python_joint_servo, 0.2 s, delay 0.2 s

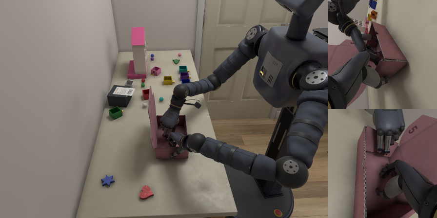R joints 32 12 -38 92 33 -72 -11, 546 -10 17, 5 -3 -100, 64 77 1, 35, tips 13 19 123, 23 70 124, 6 68 124, -10 42 56, -22 42 51. L joints 54 46 -72 94 89 -37 -74, 564 116 38, 51 -11 -86, 12 99 -6, 29, tips 15 -27 123, 24 -72 125, 6 -72 124, -10 -41 62, -21 -39 57. Torso joints 710. Base. Camera 699 831 849, -11 -78 -62, -99 16 -2
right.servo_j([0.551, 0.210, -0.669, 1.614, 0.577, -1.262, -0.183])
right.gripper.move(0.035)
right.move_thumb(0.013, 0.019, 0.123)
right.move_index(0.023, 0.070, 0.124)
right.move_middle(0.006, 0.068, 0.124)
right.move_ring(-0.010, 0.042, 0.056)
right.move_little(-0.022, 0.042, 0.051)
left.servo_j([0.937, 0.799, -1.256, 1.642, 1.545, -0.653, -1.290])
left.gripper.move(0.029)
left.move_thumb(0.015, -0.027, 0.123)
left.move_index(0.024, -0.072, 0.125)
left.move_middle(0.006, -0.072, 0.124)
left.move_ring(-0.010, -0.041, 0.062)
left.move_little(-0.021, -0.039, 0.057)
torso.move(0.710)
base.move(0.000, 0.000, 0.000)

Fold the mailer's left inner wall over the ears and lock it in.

right.servo_j([0.532, 0.210, -0.678, 1.564, 0.579, -1.216, -0.212])
right.gripper.move(0.020)
right.move_thumb(0.016, 0.030, 0.122)
right.move_index(0.023, 0.068, 0.125)
right.move_ring(-0.011, 0.043, 0.056)
right.move_little(-0.021, 0.042, 0.051)
left.servo_j([0.923, 0.808, -1.277, 1.630, 1.552, -0.576, -1.343])
left.gripper.move(0.008)
left.move_thumb(0.016, -0.040, 0.121)
left.move_index(0.023, -0.063, 0.124)
left.move_middle(0.006, -0.065, 0.123)
left.move_ring(-0.010, -0.041, 0.061)
left.move_little(-0.021, -0.040, 0.056)
torso.move(0.708)
